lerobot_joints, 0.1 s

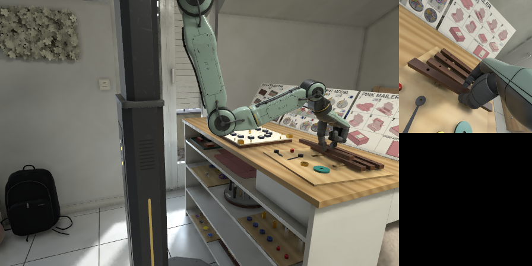R joints 21 8 107 8 -79 -12, 598 -146 74, 1 0 -100, 99 -14 1, 6, tips 20 37 148, 22 73 149, 8 53 82, -13 49 73. Torso joints 725. Base. Camera -231 -804 371, 37 90 -25, 93 -38 0
{"j1.pos": 20.7, "j2.pos": 7.9, "j3.pos": 107.4, "j4.pos": 7.8, "j5.pos": -78.6, "j6.pos": -11.8, "grip.pos": 5, "thumb_x.pos": 19.7, "thumb_y.pos": 37.3, "thumb_z.pos": 148.1, "index_x.pos": 21.5, "index_y.pos": 72.6, "index_z.pos": 149.5, "middle_x.pos": 8.1, "middle_y.pos": 52.5, "middle_z.pos": 81.7, "ring_x.pos": -13.3, "ring_y.pos": 48.6, "ring_z.pos": 73.1, "t1.pos": 724.6, "forward.pos": 0.0, "left.pos": 0.0, "turn_left.pos": 0.0}

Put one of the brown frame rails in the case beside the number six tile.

{"j1.pos": 15.8, "j2.pos": 4.6, "j3.pos": 115.2, "j4.pos": 5.0, "j5.pos": -83.1, "j6.pos": -7.4, "grip.pos": 0, "thumb_x.pos": 21.6, "thumb_y.pos": 54.2, "thumb_z.pos": 143.2, "index_x.pos": 24.0, "index_y.pos": 56.8, "index_z.pos": 144.2, "middle_x.pos": 8.1, "middle_y.pos": 52.5, "middle_z.pos": 78.8, "ring_x.pos": -13.3, "ring_y.pos": 49.6, "ring_z.pos": 71.0, "t1.pos": 724.6, "forward.pos": 0.1, "left.pos": 0.0, "turn_left.pos": 0.0}
